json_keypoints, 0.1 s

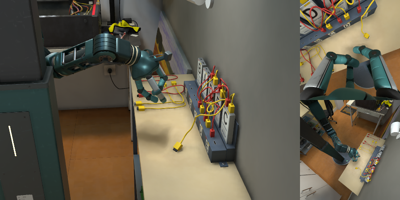R -39 -431 144, -7 -48 -87, -56 75 -37, 22, tips 0 15 120, 16 9 152, -22 13 152. Base. Camera -1049 -283 688, 87 -10 -48, -11 -99 0
{"arm": {"points": [-30.5, -373.7, 249.2, -27.1, -447.2, 152.0, -50.6, -415.6, 136.5], "thumb": [0.0, 14.8, 119.6], "index": [15.8, 9.1, 152.2], "middle": [-21.9, 12.7, 152.4]}, "base": [0.0, 0.0, 0.000]}

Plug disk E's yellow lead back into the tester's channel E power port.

{"arm": {"points": [-30.9, -374.4, 249.0, -27.4, -448.0, 152.0, -50.9, -416.5, 136.4], "thumb": [0.0, 15.2, 119.3], "index": [15.1, 8.9, 151.8], "middle": [-22.2, 12.7, 152.0]}, "base": [-5.1, 0.0, 0.000]}
